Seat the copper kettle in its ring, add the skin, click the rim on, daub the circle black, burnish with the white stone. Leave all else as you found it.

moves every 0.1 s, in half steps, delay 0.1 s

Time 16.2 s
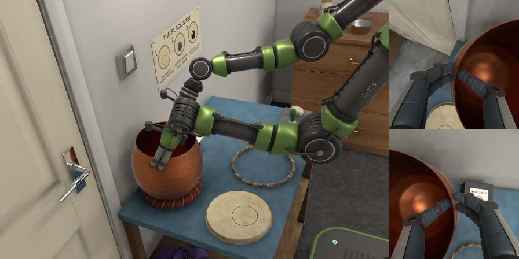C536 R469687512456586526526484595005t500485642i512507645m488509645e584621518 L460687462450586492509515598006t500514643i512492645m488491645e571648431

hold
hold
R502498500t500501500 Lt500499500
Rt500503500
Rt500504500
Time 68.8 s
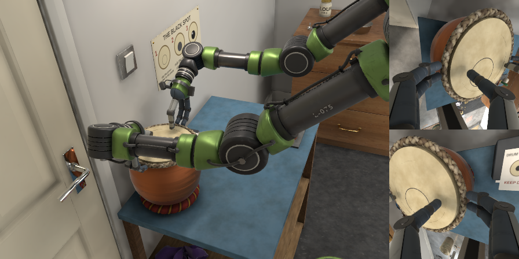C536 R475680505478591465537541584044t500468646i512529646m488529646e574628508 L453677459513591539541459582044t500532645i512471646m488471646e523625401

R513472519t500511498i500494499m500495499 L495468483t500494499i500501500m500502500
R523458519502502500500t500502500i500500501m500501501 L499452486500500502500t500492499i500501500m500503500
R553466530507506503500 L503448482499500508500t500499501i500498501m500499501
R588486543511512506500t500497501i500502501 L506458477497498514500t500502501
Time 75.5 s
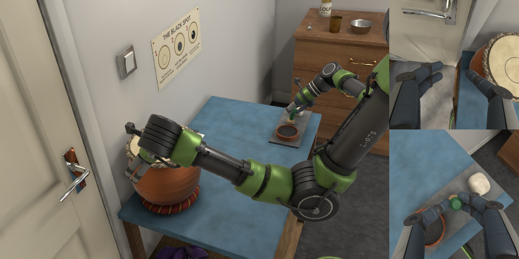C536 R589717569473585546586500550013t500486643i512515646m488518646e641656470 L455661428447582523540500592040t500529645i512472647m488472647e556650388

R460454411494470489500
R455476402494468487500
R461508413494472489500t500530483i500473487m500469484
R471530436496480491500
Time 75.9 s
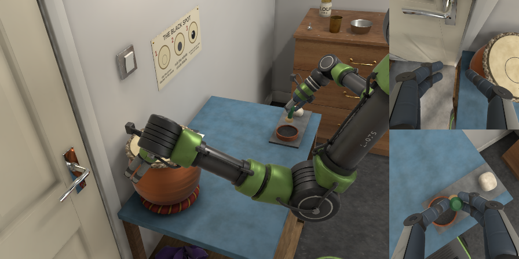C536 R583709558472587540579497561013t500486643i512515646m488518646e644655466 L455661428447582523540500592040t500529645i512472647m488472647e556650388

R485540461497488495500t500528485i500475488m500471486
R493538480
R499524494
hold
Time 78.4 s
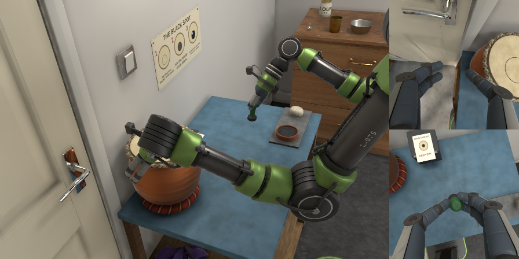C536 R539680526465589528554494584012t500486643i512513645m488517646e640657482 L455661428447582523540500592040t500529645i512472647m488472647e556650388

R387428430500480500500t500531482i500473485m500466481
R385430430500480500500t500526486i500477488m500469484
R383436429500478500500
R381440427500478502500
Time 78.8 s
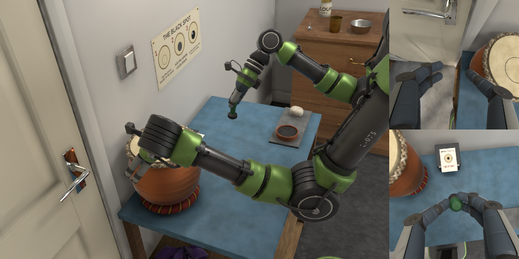C536 R521669515463589525544494589012t500486643i512513645m488517646e625656489 L455661428447582523540500592040t500529645i512472647m488472647e556650388

R379446427498478502500
R378452424498478502500t500529485i500476487m500468483
R376460424500478502500
R376468424500478502500t500533481i500472485m500465480
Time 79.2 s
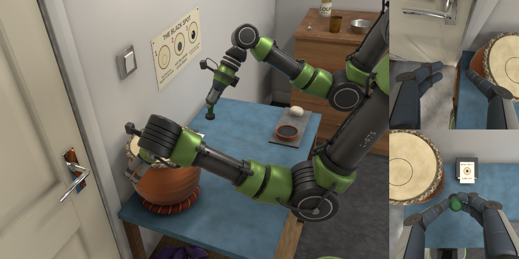C536 R502661504460589520534494594012t500486643i512513645m488517646e607651492 L455661428447582523540500592040t500529645i512472647m488472647e556650388

R374476424500478502500t500536477i500469482m500462477
R374484424500478502500t500538475i500468481m500461476
R376496424498478502500
R381506427498478502500m500461475
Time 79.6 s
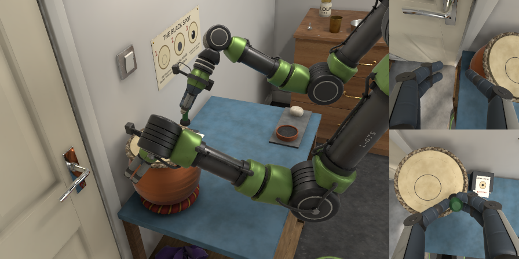C536 R481658492458589515522494597012t500486643i512512645m488517646e589643491 L455661428447582523540500592040t500529645i512472647m488472647e556650388

R402518439500482502500
R425522453500486502500
R456520472
hold
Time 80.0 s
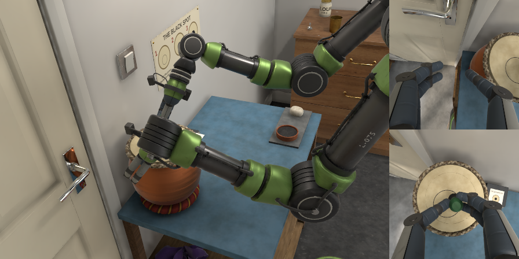C536 R465661482456589511513495599012t500486643i512512645m488517646e576634488 L455661428447582523540500592040t500529645i512472647m488472647e556650388

Rt500536477i500470482m500462476
Rt500531482i500474485m500465480
Rt500526487i500478489m500469484
hold
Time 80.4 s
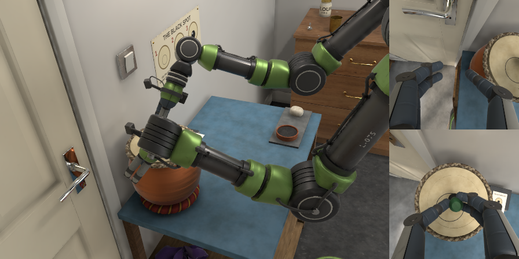C536 R464662481456589510512495599012t500486644i512512645m488517646e574632488 L455661428447582523540500592040t500529645i512472647m488472647e556650388

Rt500527487
hold
hold
hold
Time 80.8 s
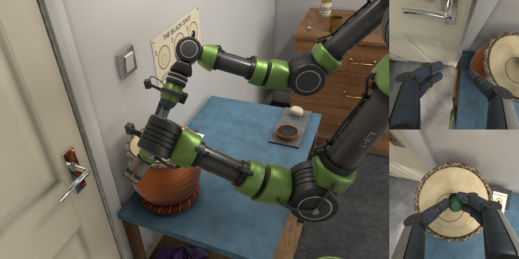C536 R464662481456589510512495599012t500485644i512512645m488517646e574633488 L455661428447582523540500592040t500529645i512472647m488472647e556650388

R504498503
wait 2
R512502492499498494500
R519506483500498490500
R525510474499500486500
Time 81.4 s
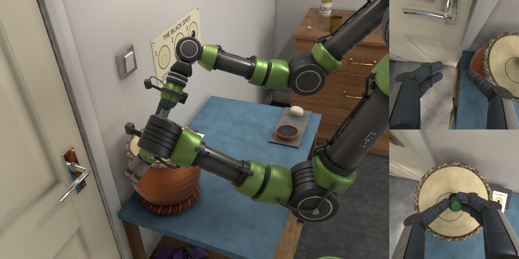C536 R464662481457590509511495599012t500485644i512512645m488517646e574633488 L455661428447582523540500592040t500529645i512472647m488472647e556650388

R528512473499500486500
R522516480498500487500
R514518488
R504514499
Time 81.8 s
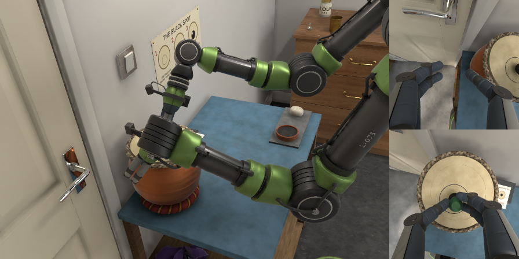C536 R468665477463593509511495599012t500485644i512512645m488517646e574632486 L455661428447582523540500592040t500529645i512472647m488472647e556650388

R497508506
R491504506t500529485i500477488m500467482
R487504504t500533481i500474485m500464479
R485502495t500537477i500471483m500462476
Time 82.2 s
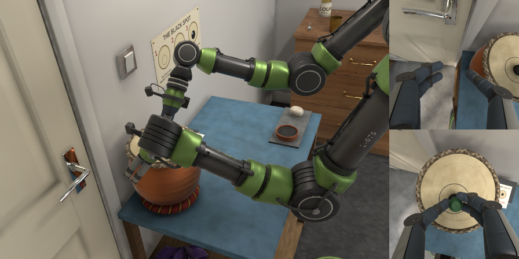C536 R467665477464593508511495599012t500485644i512512645m488517646e574632486 L455661428447582523540500592040t500529645i512472647m488472647e556650388

R484502489t500538475i500469482m500460475
R490504480
R497504475
R507504471
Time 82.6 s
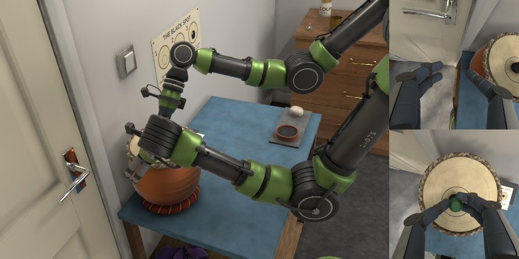C536 R465665476465593509511495599011t500486644i512511645m488517646e571630486 L455661428447582523540500592040t500529645i512472647m488472647e556650388

R520504471
R531506477
R539506487
R544508502
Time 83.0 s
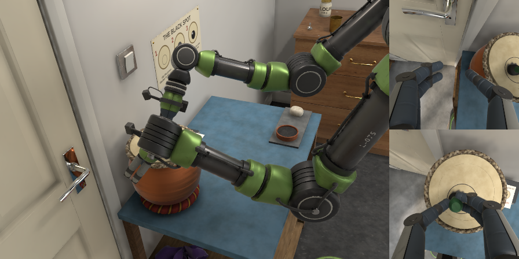C536 R467665472464593509511495599011t500486644i512511645m488517646e573631484 L455661428447582523540500592040t500529645i512472647m488472647e556650388

R546508517i500472483m500460474
R540510534
R528508548i500480488m500459473
R510504557t500534478i500493497m500455470
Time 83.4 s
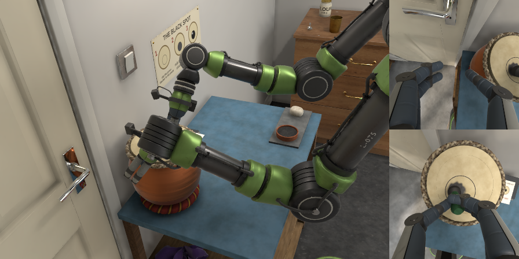C536 R473666473464593508511495599001t500490642i512495637m488521647e578636484 L455661428447582523540500592040t500529645i512472647m488472647e556650388

R491502559t500532480i500499500m500452467
R470500553
R453500542
R439498519t500531480i500498500m500451466
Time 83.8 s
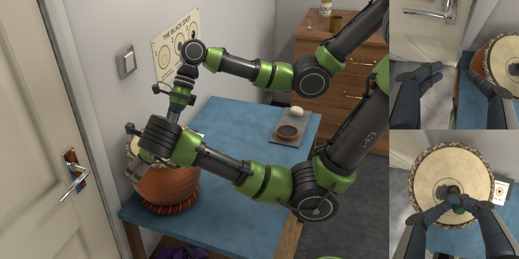C536 R471666482464593508511495599001t500491642i512496638m488521647e577635488 L455661428447582523540500592040t500529645i512472647m488472647e556650388

R436496494i500499501
R443496467
R457496445
R480498433i500500501m500451465
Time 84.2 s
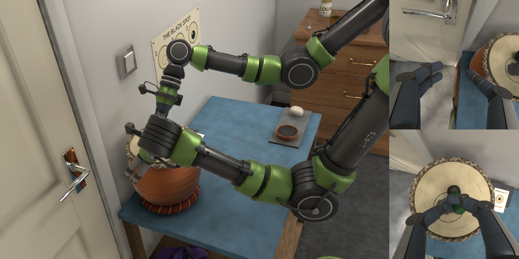C536 R461666481465593509511495599001t500491642i512496638m488521647e569627489 L455661428447582523540500592040t500529645i512472647m488472647e556650388

R501500427
R527500434i500501502m500451464
R547502444
R565502465i500502503
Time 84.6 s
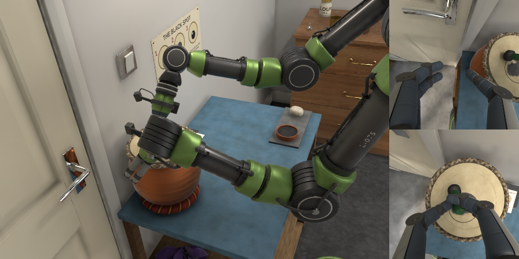C536 R461666471464593509511495599001t500491642i512496639m488521647e568626484 L455661428447582523540500592040t500529645i512472647m488472647e556650388

R574502485
R575502512t500529482i500488491m500453468
R569502533
R551502554
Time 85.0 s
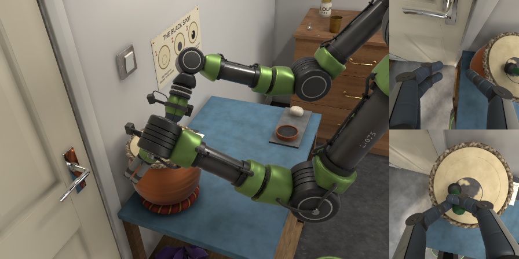C536 R471666468464593509511495599000t500491642i512495638m488521647e576634482 L455661428447582523540500592040t500529645i512472647m488472647e556650388

R532502567
R505500572
R483500570
R459498557
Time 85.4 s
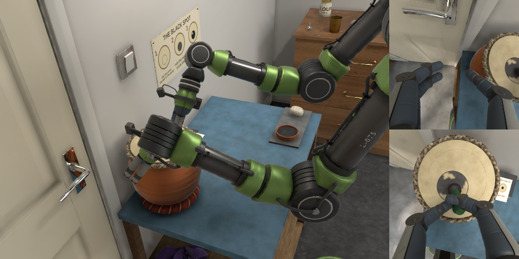C536 R475667478464593508511495599000t500491642i512494637m488521647e581638486 L455661428447582523540500592040t500529645i512472647m488472647e556650388

R444496540
R434494516t500529483i500490493m500453467
R436490496
R455474490
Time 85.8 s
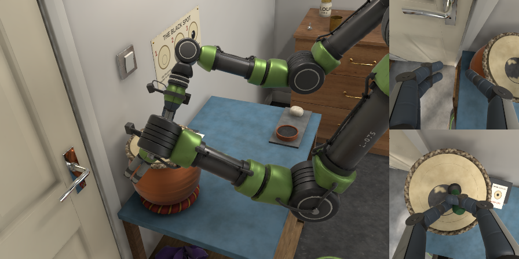C536 R467667484465593508511495599000t500490642i512494637m488521647e574632489 L455661428447582523540500592040t500529645i512472647m488472647e556650388

R485456493
R531444510
R569444523
R600452533
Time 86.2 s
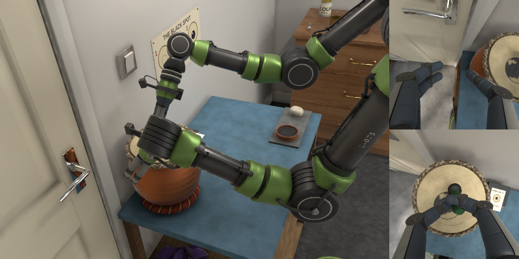C536 R464660483464593509511495599000t500490642i512494637m488521647e569628489 L455661428447582523540500592040t500529645i512472647m488472647e556650388

R608460534
R598468531
R579478523t500528483
R552486516
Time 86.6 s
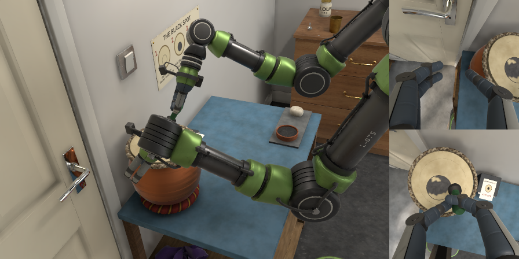C536 R479654488464593509511495599000t500490642i512494637m488521647e579636491 L455661428447582523540500592040t500529645i512472647m488472647e556650388

hold
R513496505
hold
hold
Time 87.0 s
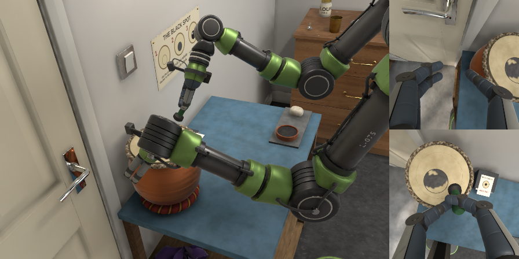C536 R484653489464593509511495599000t500490642i512493637m488521647e583639491 L455661428447582523540500592040t500529645i512472647m488472647e556650388

hold
R487506495
R469514490
R454522485
R446524482
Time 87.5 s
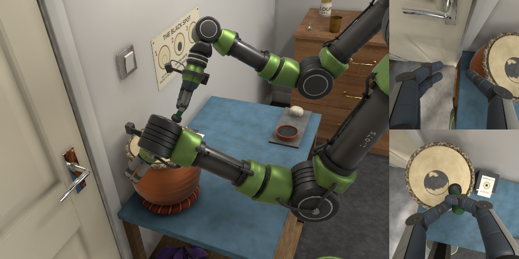C536 R481655489465593509511495599000t500490642i512493637m488521647e582638491 L455661428447582523540500592040t500529645i512472647m488472647e556650388

R442526481
R442526481
R444526481
R444526481
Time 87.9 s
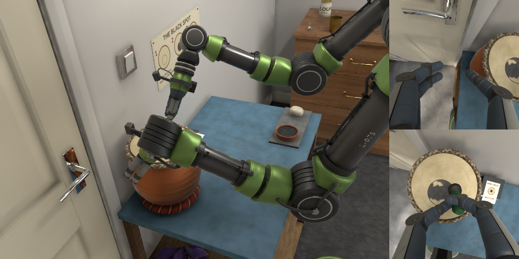C536 R472659486465593509511495599000t500490642i512493637m488521647e576634490 L455661428447582523540500592040t500529645i512472647m488472647e556650388

R446526482
R446524484
R459526488
R474526489
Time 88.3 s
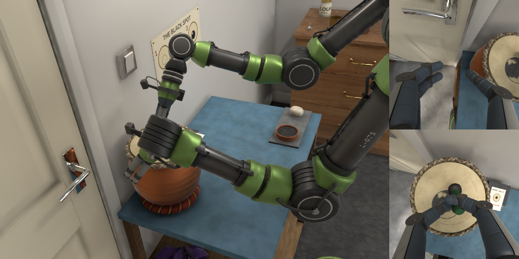C536 R463663483465593509511495599000t500490642i512493637m488521647e570628489 L455661428447582523540500592040t500529645i512472647m488472647e556650388

R480518476
R479508458
R485500438
R499498429
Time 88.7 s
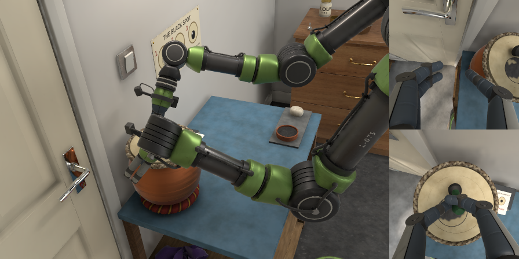C536 R459666479465593509511495599000t500490642i512493637m488521647e567625488 L455661428447582523540500592040t500529645i512472647m488472647e556650388

R521500431
R540500436
R559502454
R572502473
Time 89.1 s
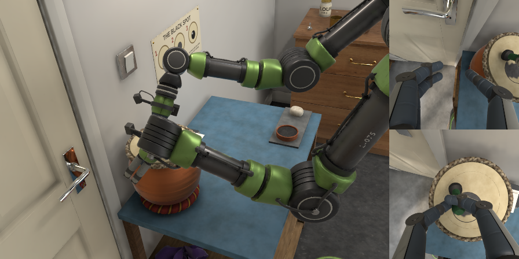C536 R461666468464593509511495599000t500490642i512493637m488521647e568626483 L455661428447582523540500592040t500529645i512472647m488472647e556650388

R578502498
R576502520
R563502542
R548502560
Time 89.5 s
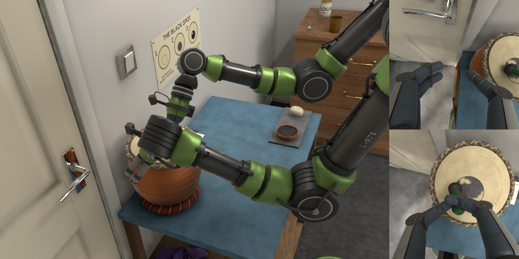C536 R472666467464593509511495599000t500490642i512493637m488521647e577635482 L455661428447582523540500592040t500529645i512472647m488472647e556650388

R525502572
R506502578
R480500574
R460500562
